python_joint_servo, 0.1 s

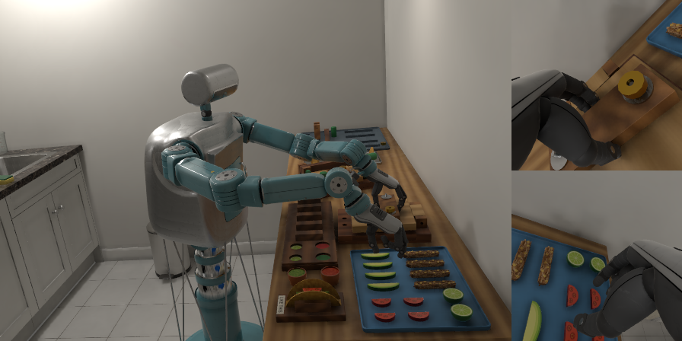R joints 93 41 -79 52 -107 58 -149, 704 -375 146, 3 16 -99, 97 -25 -1, 28, tips 14 17 124, 15 77 125, 6 43 74. L joints 77 0 -60 54 26 -78 54, 676 42 84, 0 1 -100, -99 -15 0, 50, tips 16 -16 125, 24 -81 125, 6 -81 125. Torso joints 298. Base. Camera 780 -1439 734, -34 89 -31, 94 32 -11
right.servo_j([1.621, 0.718, -1.376, 0.914, -1.865, 1.005, -2.606])
right.gripper.move(0.028)
right.move_thumb(0.014, 0.017, 0.124)
right.move_index(0.015, 0.077, 0.125)
right.move_middle(0.006, 0.043, 0.074)
left.servo_j([1.352, 0.008, -1.045, 0.941, 0.446, -1.359, 0.946])
left.gripper.move(0.050)
left.move_thumb(0.016, -0.016, 0.125)
left.move_index(0.024, -0.081, 0.125)
left.move_middle(0.006, -0.081, 0.125)
torso.move(0.298)
base.move(0.000, 0.000, 0.000)

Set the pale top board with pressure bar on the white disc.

right.servo_j([1.618, 0.719, -1.377, 0.915, -1.865, 1.003, -2.605])
right.move_thumb(0.015, 0.017, 0.124)
left.servo_j([1.344, 0.005, -1.044, 0.935, 0.442, -1.351, 0.946])
left.gripper.move(0.035)
left.move_thumb(0.018, -0.050, 0.115)
left.move_index(0.023, -0.064, 0.123)
left.move_middle(0.006, -0.065, 0.121)
torso.move(0.299)
